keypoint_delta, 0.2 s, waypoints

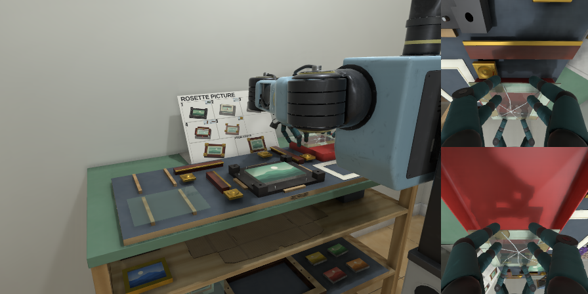R 470 326 1160, -37 91 -16, 40 0 -92, 44, tips 19 -30 131, 19 30 131, -19 30 131, -19 -30 131. L 303 326 1087, 37 92 16, -41 0 91, 44, tips 19 30 131, 19 -30 131, -19 -30 131, -19 30 131. Base. Camera 416, -1 31 95, 100 2 0

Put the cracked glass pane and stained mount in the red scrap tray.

R497500499496499502500499494t499500500i500501501m500500500r500500500 L503500500501499506504499498t499500501i500499500m500499500r500500500 B500491500
